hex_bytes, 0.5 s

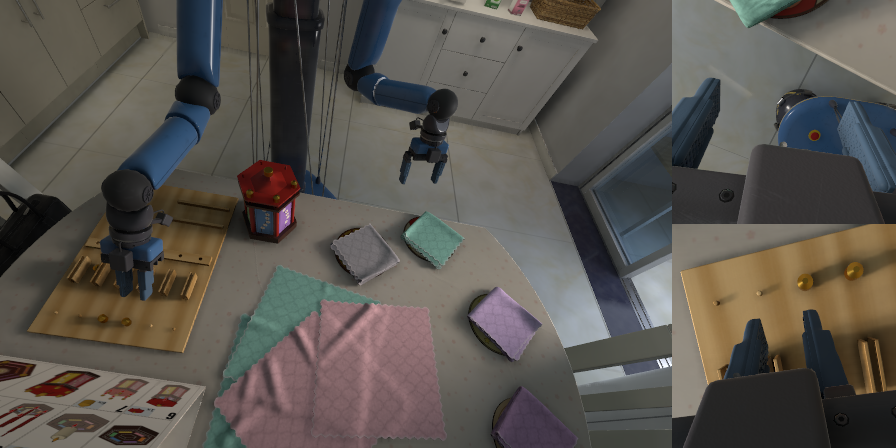R -316 680 269, -6 87 -49, -99 1 13, 30. L 356 661 667, 4 97 -26, -99 0 -16, 94. Base. Camera 768, 13 81 58, 99 -15 0

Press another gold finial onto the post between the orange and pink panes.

87E8F79DB7B4810845AE5800800800800800800000800800800
